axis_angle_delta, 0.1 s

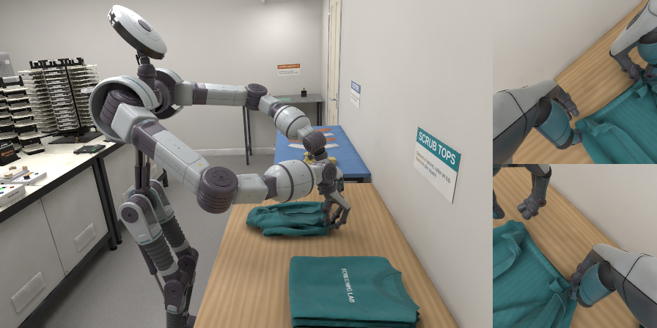R 772 -116 40, -30 -6 -95, 93 20 -30, 0, tips 22 45 153, 31 64 155, 6 61 153. L 785 96 81, -22 4 -97, -96 19 23, 30, tips 21 -33 153, 30 -83 155, 6 -84 155. Base. Camera 609 -1318 763, -13 93 -35, 99 11 -7

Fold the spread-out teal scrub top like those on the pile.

right position: 0.0 0.0 0.0; thumb: 0.3 3.6 -1.6; index: -0.2 -2.7 -1.3; middle: 0.1 -0.8 -0.5
left position: -1.5 -0.5 3.5; rotation: -0.11 -0.75 0.65 5.2; gripper: 3.1; thumb: 0.0 0.1 0.0; index: 0.0 0.0 0.0; middle: 0.0 0.0 0.0
base: 0.0 0.0 0.0
